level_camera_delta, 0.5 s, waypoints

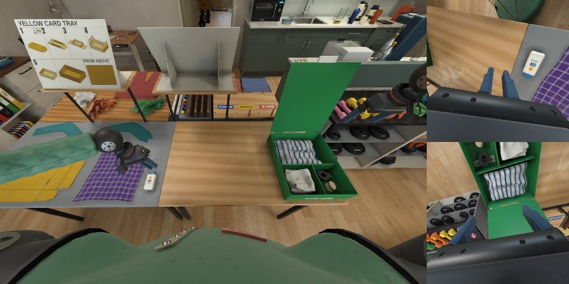R 577 386 412, 0 97 25, -100 0 0, 102. L -280 580 311, 43 90 0, -90 43 0, 20. Base. Head 0 52. Camera 761, 0 79 61, 100 0 0

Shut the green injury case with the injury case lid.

R466346621496500500500 L500500500 B500500500 E500499
